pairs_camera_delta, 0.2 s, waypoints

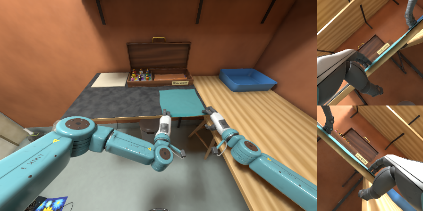R 255 72 574, -14 3 99, -14 -99 1, 63, tips 15 8 124, 21 85 125, 4 86 125. L 40 85 565, 5 2 100, -5 100 -2, 73, tips 15 -2 124, 21 -90 125, 4 -90 125. Base. Head -3 43. Camera 427, 0 -73 -68

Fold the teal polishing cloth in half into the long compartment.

R: position x=+0 y=+9 z=+1 rotation rx=-1.1 ry=+0.0 rz=+0.1 grip=-15 thumb thumb_x=+0 thumb_y=+0 thumb_z=+0 index index_x=+0 index_y=-8 index_z=-1 middle middle_x=+1 middle_y=-12 middle_z=-2 | L: position x=+1 y=+8 z=+0 rotation rx=-1.0 ry=+0.0 rz=+0.4 grip=-15 thumb thumb_x=+0 thumb_y=+0 thumb_z=+0 index index_x=+0 index_y=+11 index_z=+0 middle middle_x=+0 middle_y=+8 middle_z=+0 | head pan=+0.0 tilt=-0.1
